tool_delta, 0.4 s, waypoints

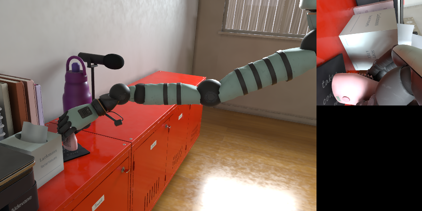R -298 433 857, -65 72 25, -47 -12 -88, 27, tips 15 20 125, 22 63 126, 5 60 126, -11 54 122, -30 55 110. Base. Camera 501, 2 33 94, 100 -5 0

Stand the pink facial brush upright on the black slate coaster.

R500500504500500500485t502518497i499489497m500494498r499501500l500500499
